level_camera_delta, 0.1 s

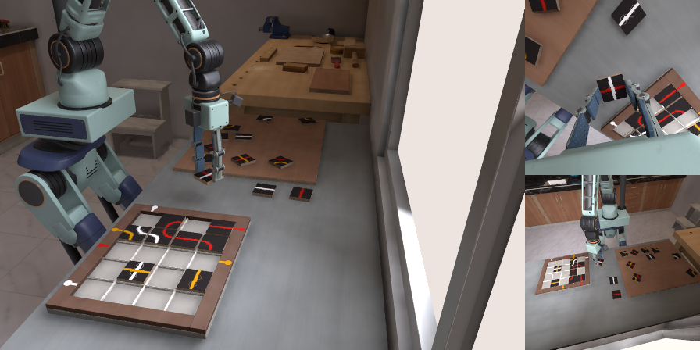R -128 480 975, -1 100 1, 73 1 -69, 54. Base. Camera 573, 1 45 89, 100 -2 0

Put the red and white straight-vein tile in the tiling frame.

R480501450499488499493 B500500500
